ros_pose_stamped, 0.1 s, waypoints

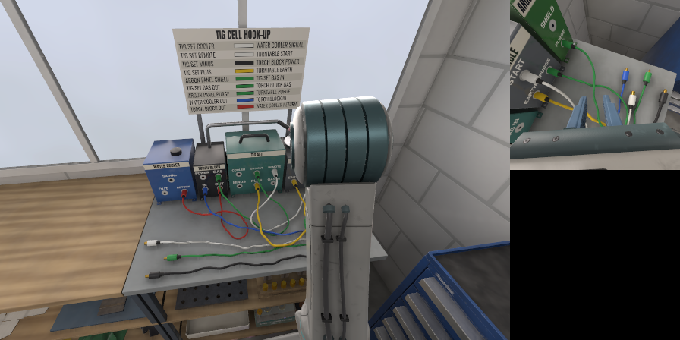R 527 -201 148, 21 -45 -87, -91 -41 0, 26. Base. Head -11 37. Camera 9 134 654, 79 -15 -60, -18 -98 0
pose: {position: {x: 0.5269, y: -0.2010, z: 0.1481}, orientation: {x: 0.810, y: -0.526, z: 0.218, w: 0.139}}
gripper: {position: 0.0261}
base: {forward: 0.0000, left: 0.0000, turn_left: 0.000}
head: {pan: -0.185, tilt: 0.641}

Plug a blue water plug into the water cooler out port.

pose: {position: {x: 0.4906, y: -0.2860, z: 0.1234}, orientation: {x: 0.742, y: -0.620, z: 0.199, w: 0.163}}
head: {pan: -0.175, tilt: 0.649}
